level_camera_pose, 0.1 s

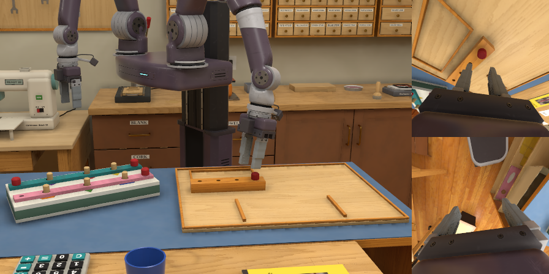R -461 334 1634, 0 100 0, 60 0 -80, 94. L 117 412 1222, -17 98 -13, 60 0 -80, 37. Base. Camera 501, 0 27 96, 100 0 0
R385583658500600500560500420094 L529603556483598487560500420037 B500500500

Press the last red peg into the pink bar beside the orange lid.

L533606559483598487560500420037
